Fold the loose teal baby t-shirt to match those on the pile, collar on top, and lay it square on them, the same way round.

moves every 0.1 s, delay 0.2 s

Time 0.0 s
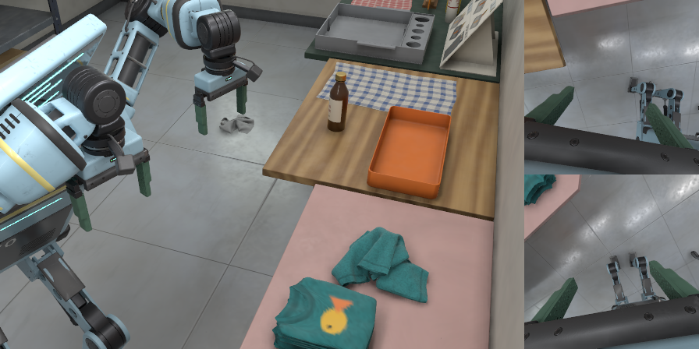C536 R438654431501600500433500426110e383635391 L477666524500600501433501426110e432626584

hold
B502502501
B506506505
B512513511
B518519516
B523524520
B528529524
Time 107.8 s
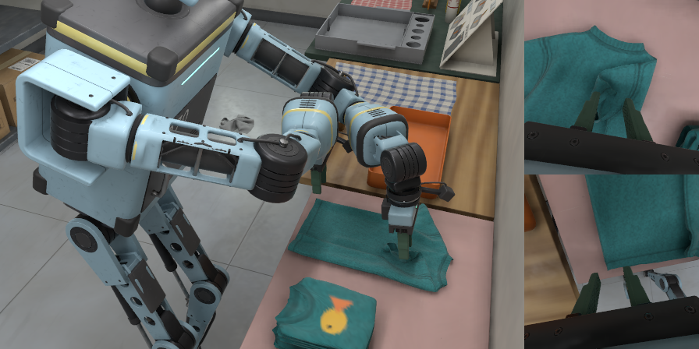C536 R535711520509600497466500406036e505645450 L578716473516598488465494406036e540662550

L500499506
L500500502501500499500
hold
hold
hold
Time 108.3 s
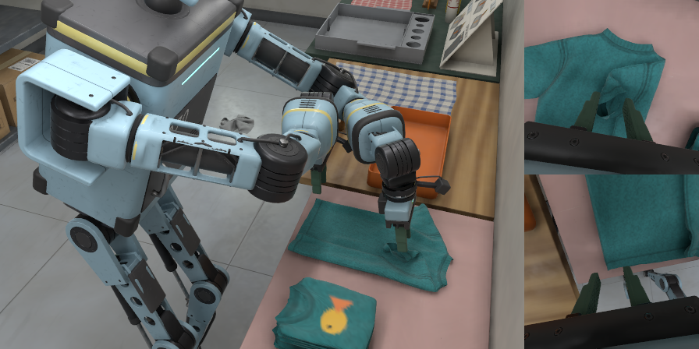C536 R535711520509600497466500406036e505645450 L578714476520598493466500406036e541661552

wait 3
Le504493501
Le509483502
Le511478502
L500500500e510477501
Le509476500
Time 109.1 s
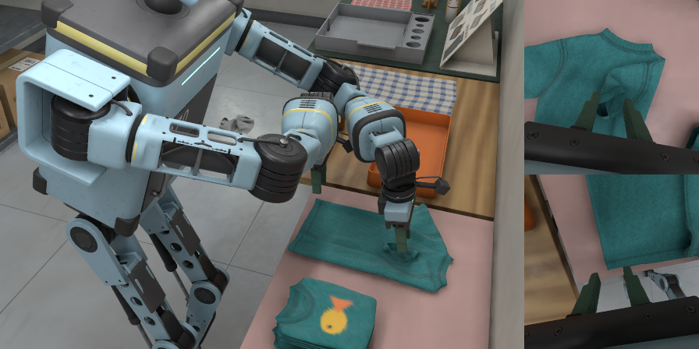C536 R535711520509600497466500406036e505645450 L578714476520598493466500406036e542658552

Le508476499
L499500501500500501500e507476497
Le505475496
Le504475494
Le503476493
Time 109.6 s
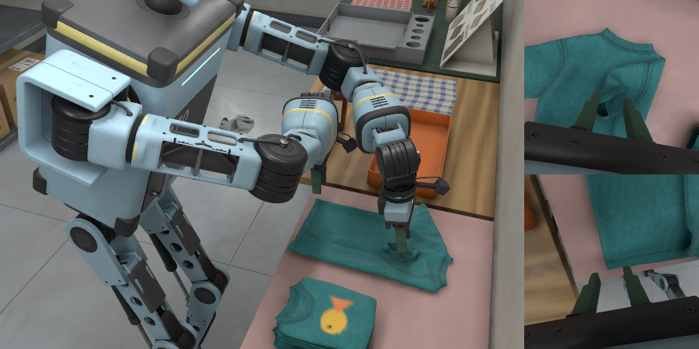C536 R535711520509600497466500406036e505646450 L578714476520598493466500406036e547645552

Le502477492
Le501476491
L500500500e500477489
Le498478489
Le497478488
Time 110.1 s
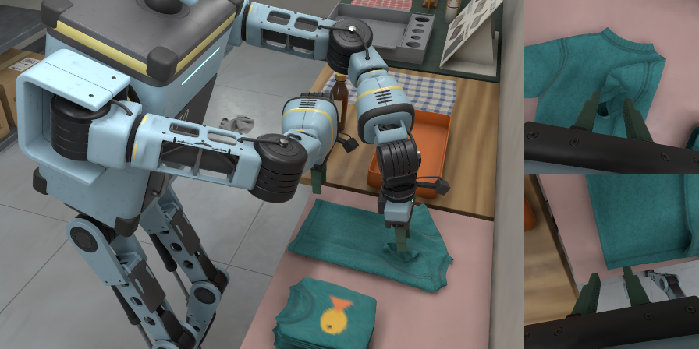C536 R535711520509600497466500406036e505645450 L578714476520598493466500406036e548631548

L500500501500500500464e496478486
L500501498501500501500e495488486
L500499491501500502500e495499487
L497501485501500504500
L496504481502500505500
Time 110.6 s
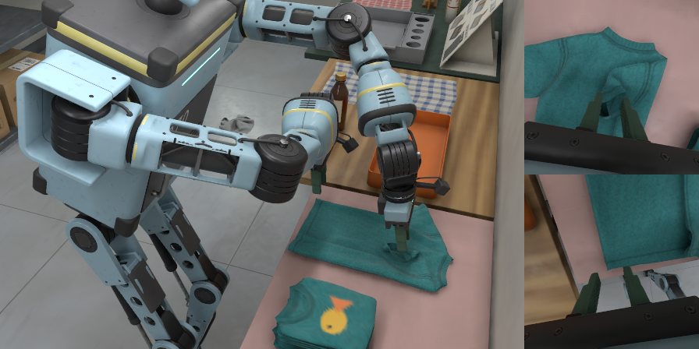C536 R535711520510599497466500406036e505645450 L578714475519598493466500406021e547621541

L498504482502500505500
L498506486502500505500
L499508492502500504500
L500512496
L501514499500500501500
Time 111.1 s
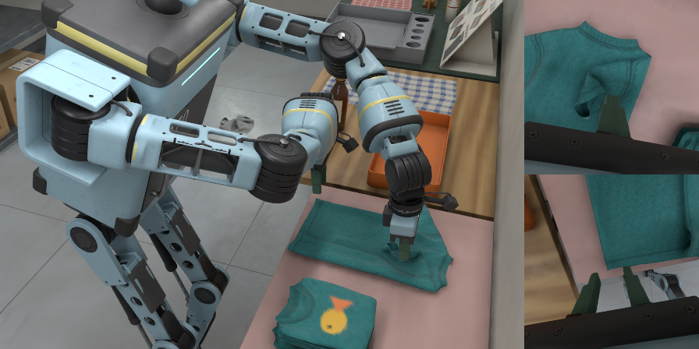C536 R535711520509600497466500406036e505645450 L577716467510599496466500406000e543628532

L500512499
L500508499
hold
hold
hold
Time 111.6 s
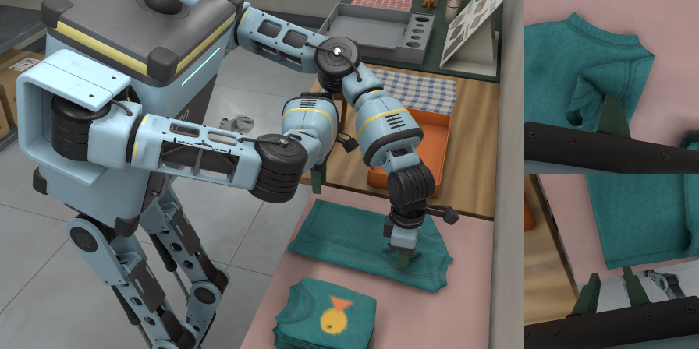C536 R535711520509600497466500406036e505645450 L577722466508600497466500406000e540635529

hold
L501500503
L502500506
L504500509
L505500512
L505500512
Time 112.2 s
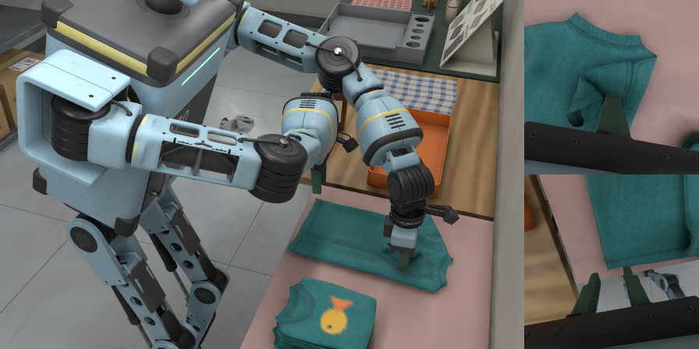C536 R535711520509600497466500406036e505645450 L577722467508600497466500406000e541635530

L505500512e505494509
L503500509
L503500507
L502500504
hold
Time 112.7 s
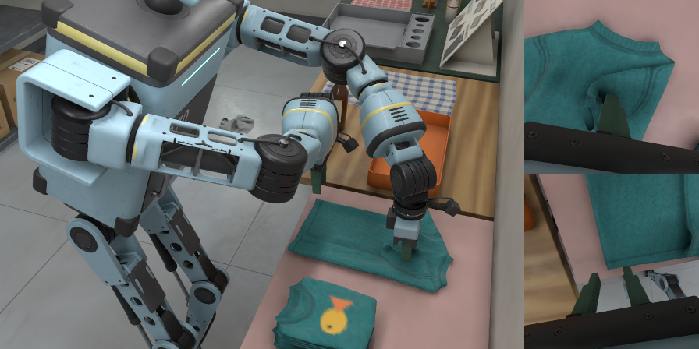C536 R535711520509600497466500406036e505646450 L580722473508600497466500406000e544632535

hold
hold
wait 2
L501500503
L502500506
L505501510
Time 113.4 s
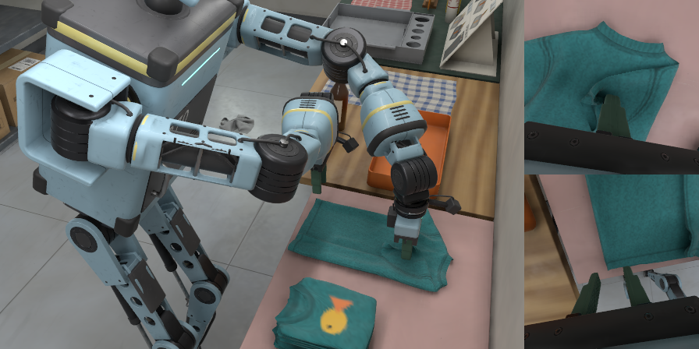C536 R535711520509600497466500406036e505645450 L580722474508600497466500406000e544632536

L506501513e505503514
L506500514e505503516
L506500515
L506500515
L506501514
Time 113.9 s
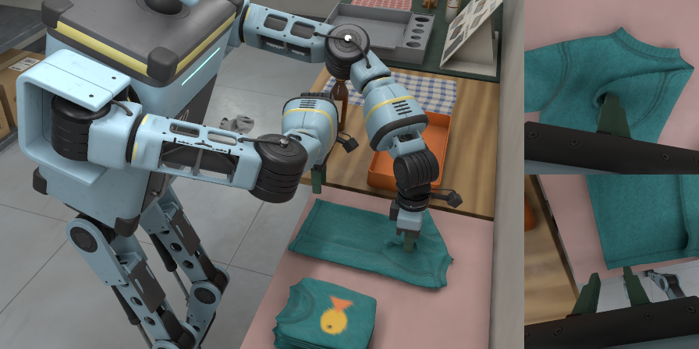C536 R535711520509600497466500406036e505645450 L583722480508600497466500406000e546633542

L506499514500500499500
L504497513
L504493513499500499500
L503491511499500498500
L502491509
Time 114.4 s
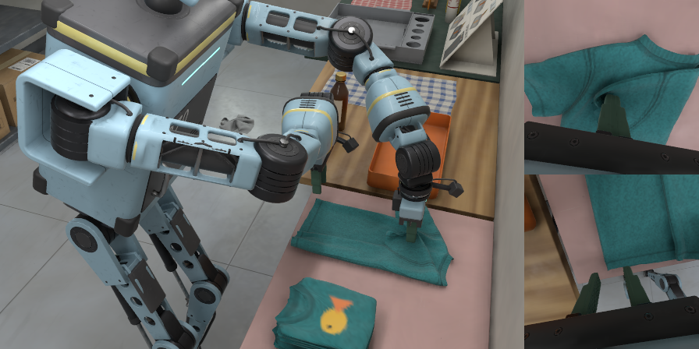C536 R535711520509600497466500406036e505645450 L586721488509600497466500406000e549631549

L501493506500500499500
L501496503
hold
hold
hold
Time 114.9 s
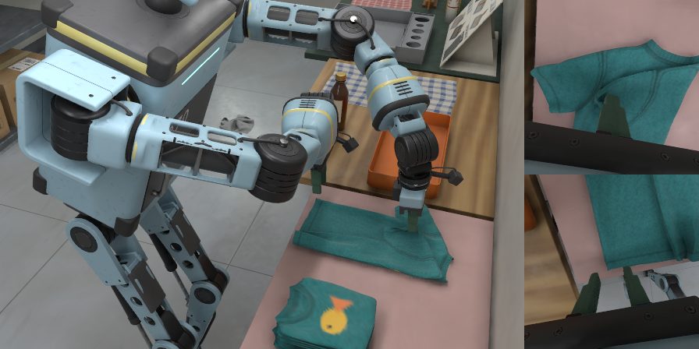C536 R535711520509600497466500406036e505645450 L587718491512599496466500406000e550627554

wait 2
L501498507500500499538
L503497515499500497500
L504495523498500496500
L505493529498500495500e503492534
L506492532498500495500e502491537
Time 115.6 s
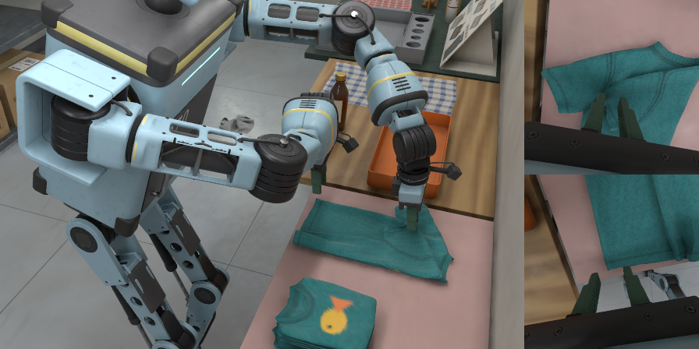C536 R535711520509600497466500406036e505645450 L587717496515599495466500406028e551625558

L505493531498500495500e500494536
L504495526499500496500e499501532
L504495518499500497500
L502499509
L501498502500500499500
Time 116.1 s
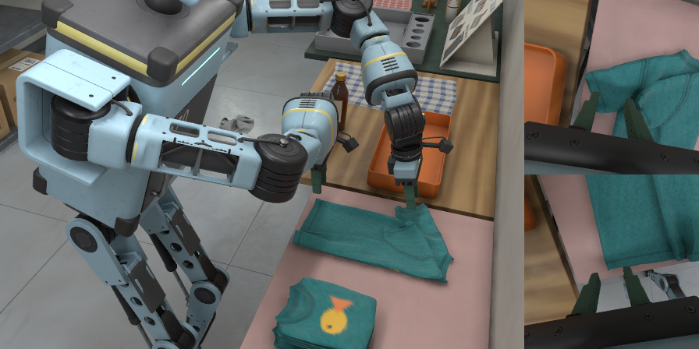C536 R535711520510600497466500406036e505645450 L590713511523597491466500406038e551622576

hold
hold
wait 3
L501500500
hold
hold
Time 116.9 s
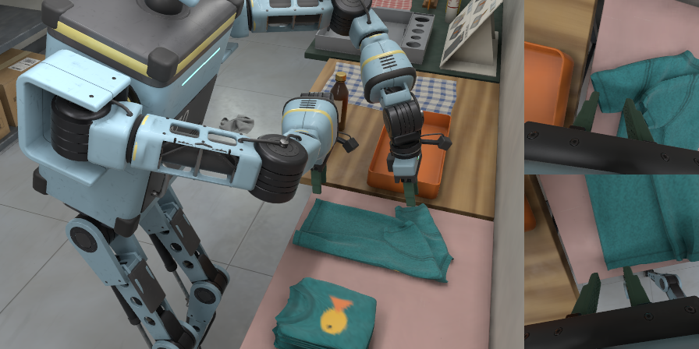C536 R535711520509600497466500406036e505646450 L590713512524597491466500406038e551622579

hold
L499500498500504500504
L498501496500508501500
L498501494501513501500
L498501492501516501500
L497501490501517501500
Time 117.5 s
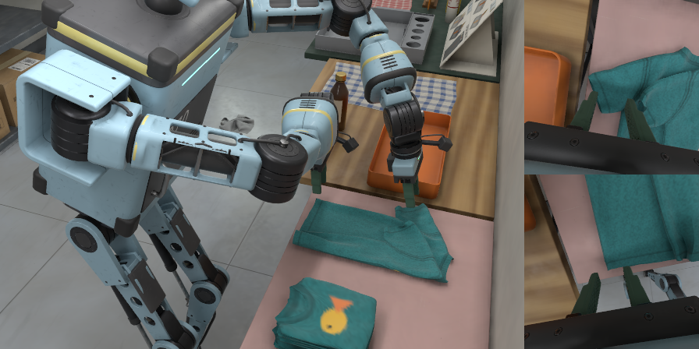C536 R535711520509600497466500406036e505646450 L590713512523597490461500408042e551622579

L497501490502518501500
L497501491502518501500
L497502491501518501500e500501493
L497502491501517501500
L497501490501517501500
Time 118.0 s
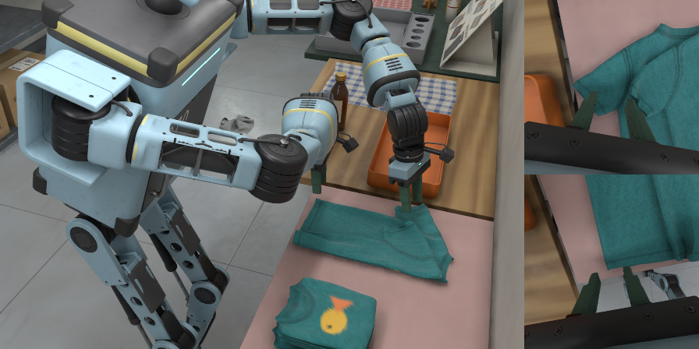C536 R535711520509600497466500406036e505646450 L589713507517598486433501426042e551625577

L497502491502518501500
L498501491502518500500
L497501491501517501500
L497501490501517501500
L497501491502518501500
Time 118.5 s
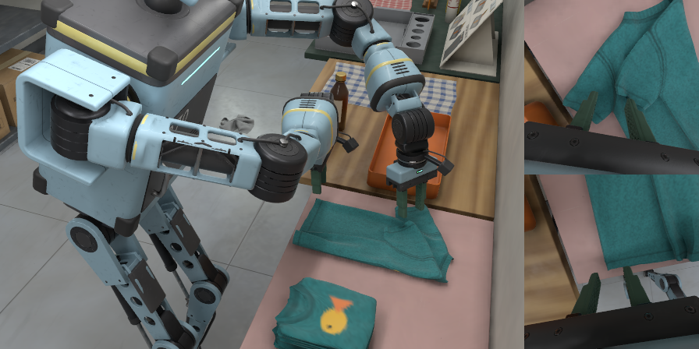C536 R535711520509600497466500406036e505645450 L587714502510598485412502452042e551627572

L498501491502518501500
L498501491501518501500e500503488
L497501491501517501500
L498500492501514500500
L498501495501510500500
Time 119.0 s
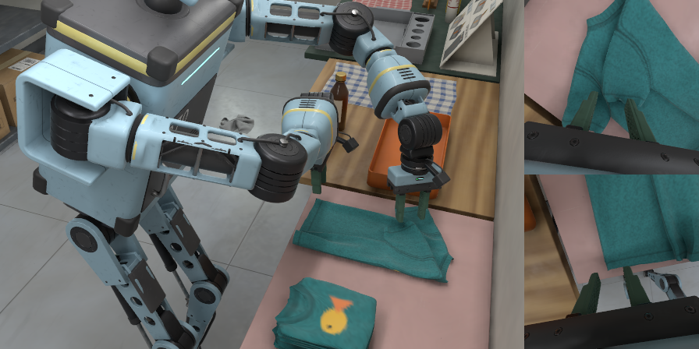C536 R535711520509600497466500406036e505645450 L586715497502599485401500484042e551630567

L499501497
L500500499500501500500
hold
hold
L501503501
L502507501
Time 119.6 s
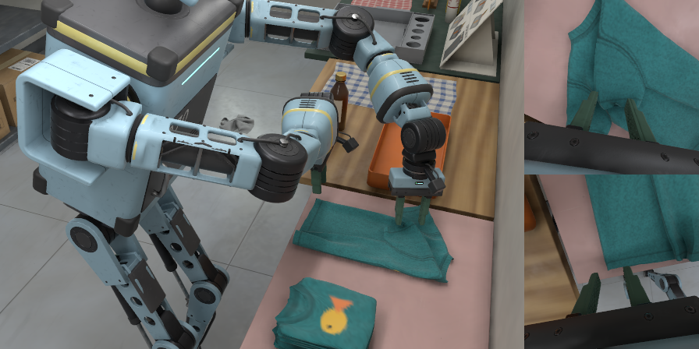C536 R535711520509600497466500406036e505645450 L585715494500599486400500500042e551631564

L502511501
L503513500
L503511500
L502508500
hold
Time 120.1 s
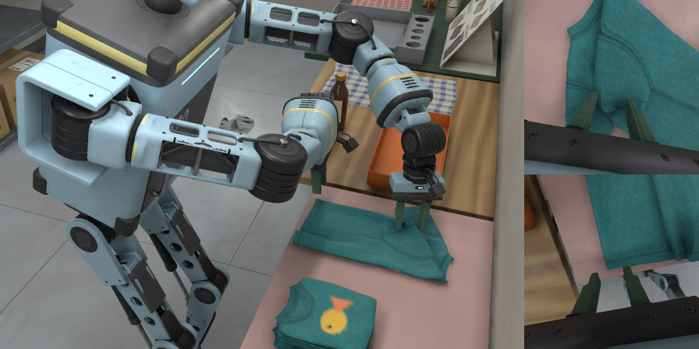C536 R535711520509600497466500406036e505645450 L586719495500599486400500500042e551634563

hold
hold
L500500500
L500500500500500500490
L500500500500500500490
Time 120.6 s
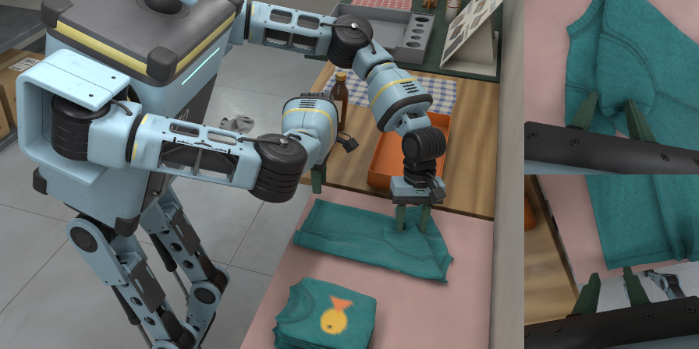C536 R535711520509600497466500406036e505645450 L586721495500599486400500500042e550635562

L500500500500500500490
L500500500500500500490
L500500500500500500490
L500500500500500500490
L500500500500500500492
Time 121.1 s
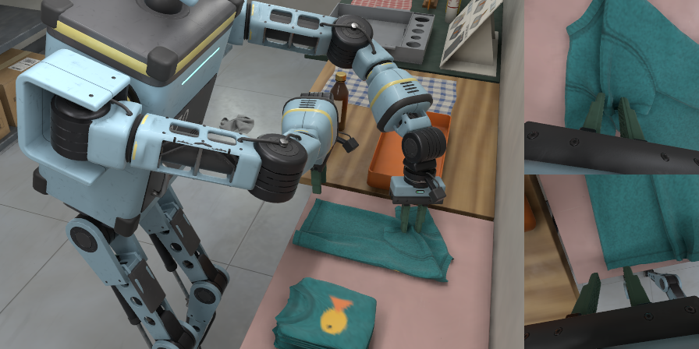C536 R535711520509600497466500406036e505645450 L587721495500599486400500500016e550635562

L500500500500500500494
hold
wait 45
L499497499
L499492497
L499487496
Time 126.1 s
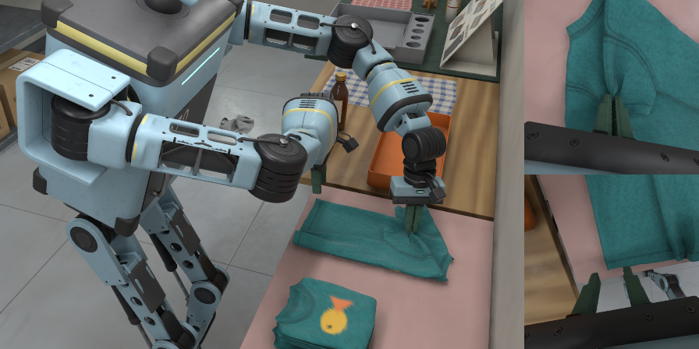C536 R535711520509600497466500406036e505645450 L586721494500599486400500499003e550635562

L498486495
L498488495e501490497
L499490496
hold
hold
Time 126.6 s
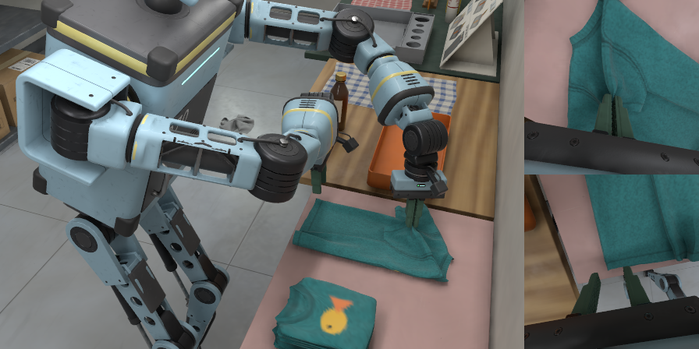C536 R535711520509600497466500406036e505645450 L586715492500599486400500500003e551632562

hold
hold
hold
R498499496 L498495496
R497498490 L496489492
R495498484 L494484486
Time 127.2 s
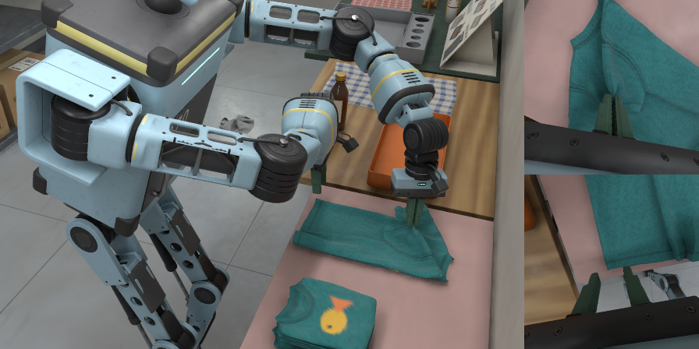C536 R535711520509600497466500406036e505645450 L586714492500599486400500499003e551631562

R493498481e498502480 L493482481
R492497480 L492481479
R492497480 L492482479
R493497480 L492486479
R493498479 L491489478
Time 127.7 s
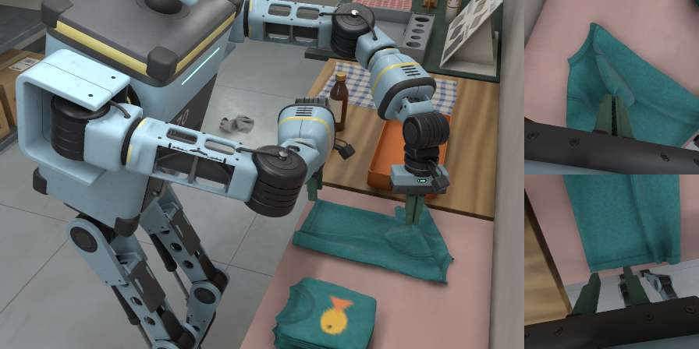C536 R531710511510599497466501406036e504645441 L582705483500599486400500499003e551626557

R492498479 L491490476499500500500e496495481
R492497479 L491492476498500500500e496495482
R492497479 L490494475497500500500
R492498479 L489496475497500500500
R493498479 L490496474497500500500
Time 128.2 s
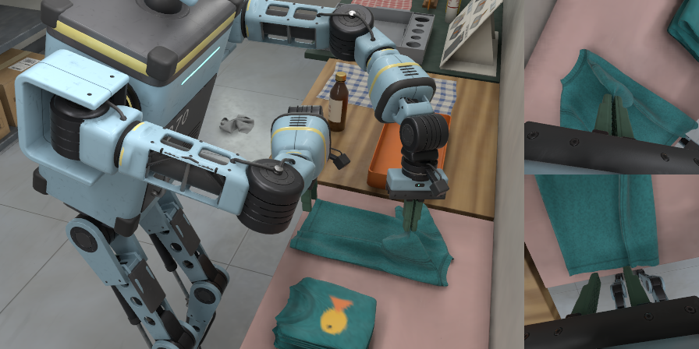C536 R527708499510599497466501406036e502644429 L577699470500599484400500499003e549624548

R493499480 L490498474497500500500
R493500483 L490500474496500500500
R494500485 L490502474496500500500
R495500485 L490505475496500500500e493505482
R495500486 L490507476496500500500
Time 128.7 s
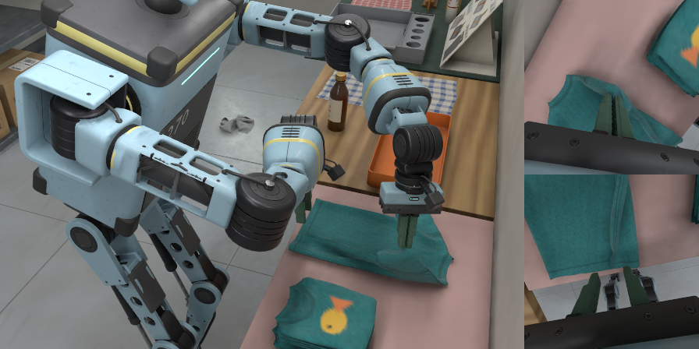C536 R523708489510599497466501406036e499643418 L572698456500598478400500499003e546626539

R495500490 L492507481497500499500
R497500494 L494506487497500499500
R499500497 L498503493498500500500
L500501498
hold
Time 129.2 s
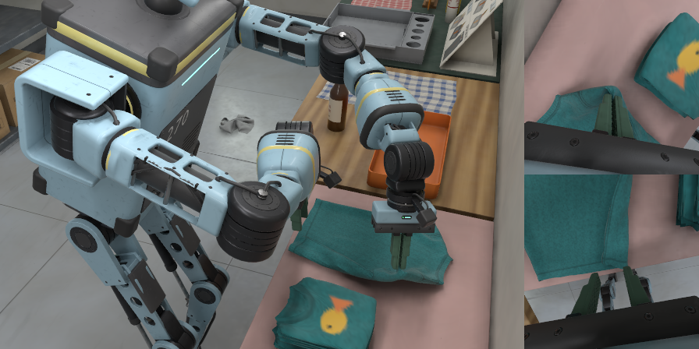C536 R521708483510599497466501406036e496643412 L567702446500596472400500500003e542629531

hold
hold
hold
L502500505501500500500
L504500512
L507500519501500500500
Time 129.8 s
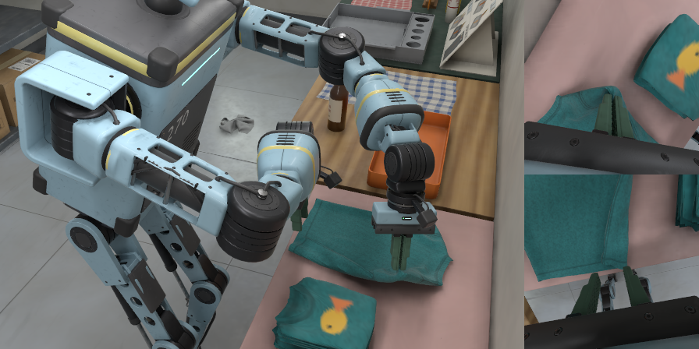C536 R521708483509600497466500406036e496642412 L567702446500596472400500500003e542630531

L509500523502500500500
L510500524503500500500e507494516
L509501524503500500500e506494516
L509505523502500500500e506498515
L510508523503500501500
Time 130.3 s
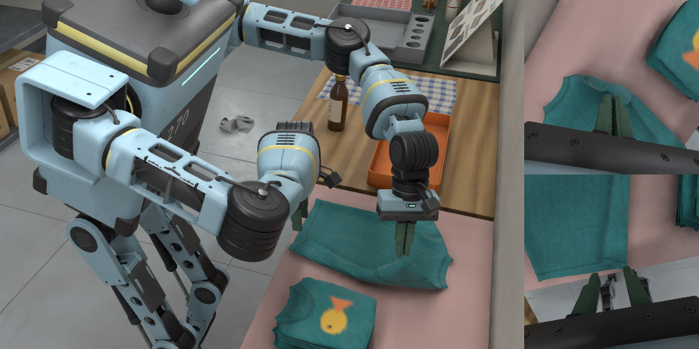C536 R521708483510599497466500406036e496642412 L572702457500597476400500499003e546628539

L509511523503500501500
L509512521503500500500
L508514520503500500500
L508515520503500500500
L507517518503500500500
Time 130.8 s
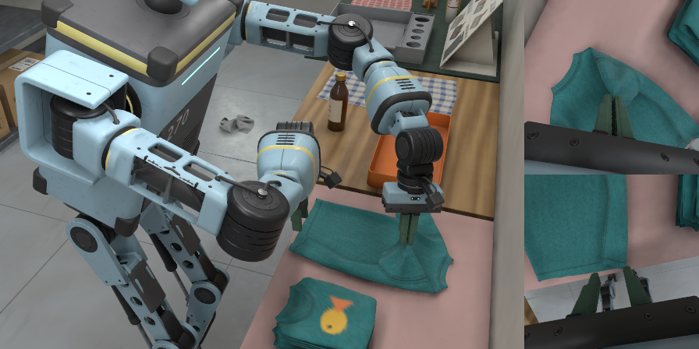C536 R521708483509600497466500406036e496642412 L577707469500598481400499500003e548629546

L506518517503500500500
L505516513e501505503
L504512509502500499500
L502505504
L500501501
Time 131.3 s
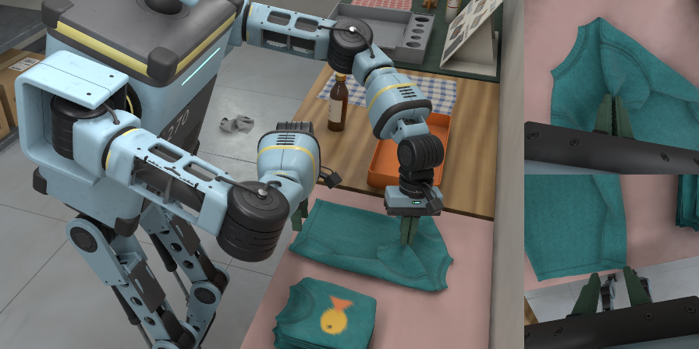C536 R521708483509600497466500406036e496642412 L580716478499599485400499499003e549633550

hold
hold
L501503500
L503505501
L504507501
L505508502
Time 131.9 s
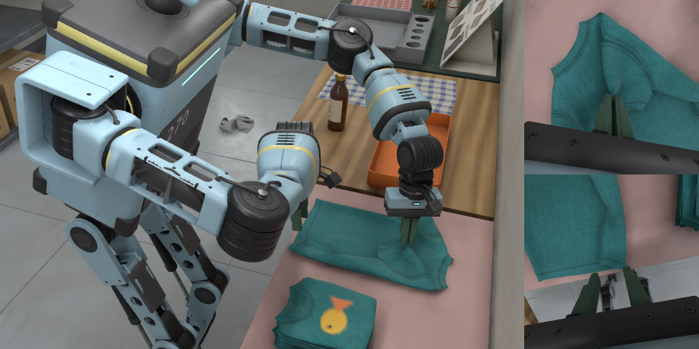C536 R521708483510599497466500406036e496642412 L580717479500599486400500499003e549633550

L505508502
L504505501
L502502500
hold
hold
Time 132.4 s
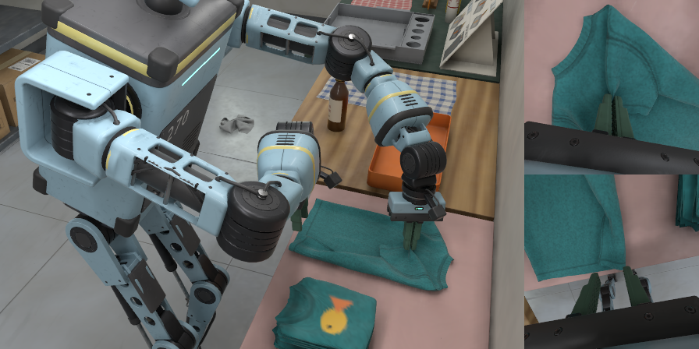C536 R521708483509600497466500406036e496642412 L583721479500599486400500500003e548637549

L501494499
L501488498
L500481496
L499477493
L499475490
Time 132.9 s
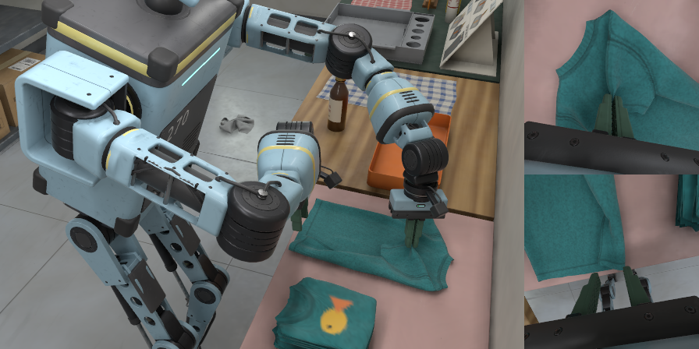C536 R521708483509600497466500406036e496642412 L583717479500599486400500500003e548635549

L498477488e499486493
L497482489e499488492
L498487491e498493494
L499494496e499497497
L500498499
